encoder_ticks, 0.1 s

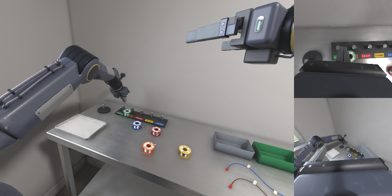R joints -12 -34 -17 117 45 51 108, 344 -207 480, 70 70 -15, 69 -72 -8, 110. L joints -19 69 -49 49 46 43 145, 770 179 103, 53 -13 -84, -22 -98 1, 0. Torso joints 538. Camera 5 -155 468, 90 21 -38, 26 -96 8
1909,1661,1856,3376,2565,2630,3272,110,1836,2831,1494,2606,2568,2536,3695,0,538

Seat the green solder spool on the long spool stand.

1909,1661,1856,3376,2565,2630,3272,110,1760,2812,1470,2722,2570,2469,3741,37,538
